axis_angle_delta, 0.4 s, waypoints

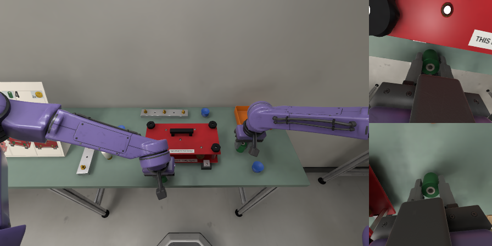R 487 -236 35, 10 0 -99, 1 -100 0, 32. L 361 79 35, 10 0 -99, 1 -100 0, 33. Base. Head 0 52. Camera 126 0 636, 62 0 -78, 0 -100 0

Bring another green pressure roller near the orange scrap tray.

right position: -0.1 0.0 0.0; gripper: 4.6
left position: 0.0 0.0 0.0; gripper: 4.7
head: -0.1 -0.1
